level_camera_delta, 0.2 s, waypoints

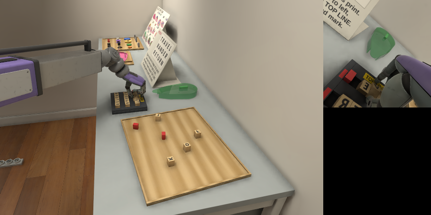R -111 525 946, -1 100 0, 97 1 22, 14, tips 15 24 122, 15 70 123, 7 36 87, -9 32 78, -19 33 70. Base. Camera 1385, 1 53 85, 100 -1 0

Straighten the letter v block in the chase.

R500500500500500498498t500502500i501496499m500500500r500499499l501500500 B500500500
